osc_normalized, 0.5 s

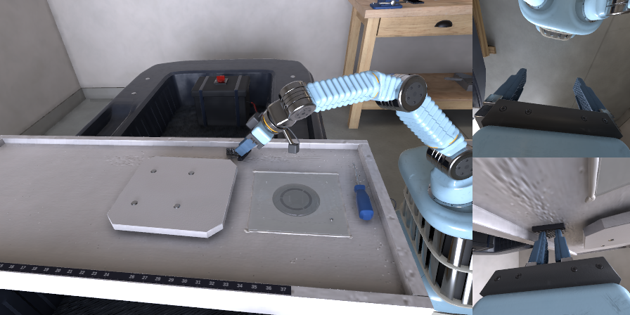R 213 -862 807, -18 -64 -74, 96 -27 0, 17. L 311 -32 961, 0 0 -100, 0 100 0, 94. Camera 925 -758 1298, -80 -14 -59, -13 99 -7

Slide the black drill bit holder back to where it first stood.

[-0.053, -0.051, 0.000, -0.007, -0.002, 0.230, 0.63, 0.000, 0.000, 0.000, 0.000, 0.000, 0.000, -1.00]
